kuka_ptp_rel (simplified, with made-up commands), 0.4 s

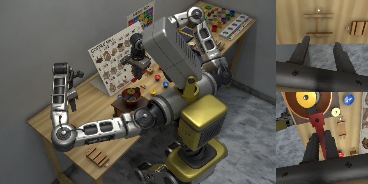R joints 130 10 -109 100 -52 75 -25, 353 17 230, 0 0 -100, 97 24 0, 13. L joints 111 76 -92 106 -80 106 -59, 380 380 223, 0 0 -100, -100 0 0, 48. Torso joints 320. Base. Camera -487 640 1140, 57 -43 -70, -60 -80 0

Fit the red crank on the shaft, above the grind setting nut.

R: PTP_REL {A1 1.31, A2 -4.50, A3 2.11, A4 2.98, A5 1.14, A6 -3.05, A7 6.65}
R: GRIP(0.4)
L: PTP_REL {A1 -0.07, A2 0.05, A3 -0.04, A4 0.04, A5 -0.05, A6 -0.10, A7 -0.02}
